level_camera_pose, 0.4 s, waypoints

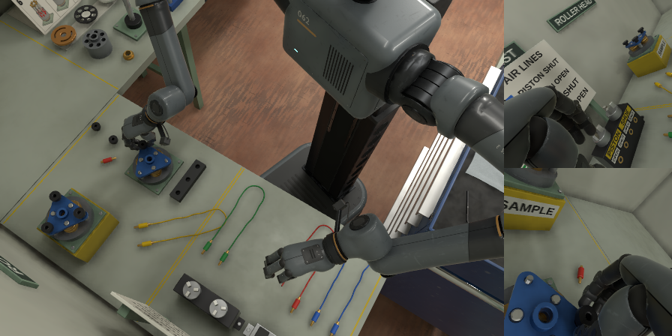R -332 1082 548, -1 100 0, -100 -1 -1, 18, tips 15 30 123, 25 65 124, 6 64 124, -14 43 56. L 57 952 168, -34 93 -16, 90 37 22, 36, tips 17 -21 124, 26 -73 125, 6 -73 125, -13 -40 67. Camera 2023, -1 92 40, 100 1 0
R417771387499600500400499499018t500500500i500500500m500500500r500500500 L514738292466593484590537522036t500500500i500500500m500500500r500500500

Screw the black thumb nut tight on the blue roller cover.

R417771387500600500402500520002t512532487i499485495m500484493 L514738292466593484590537522035
